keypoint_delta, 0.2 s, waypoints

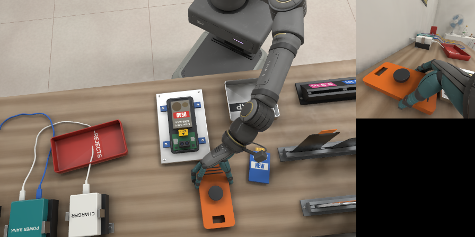R 57 772 106, 2 77 -63, -100 -4 -9, 78, tips 12 -6 104, 18 84 105, 3 84 106. Camera 1588, -5 94 35, 100 5 0

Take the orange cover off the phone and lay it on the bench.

R500488500504499500495499499t500499500i500501500m500502500
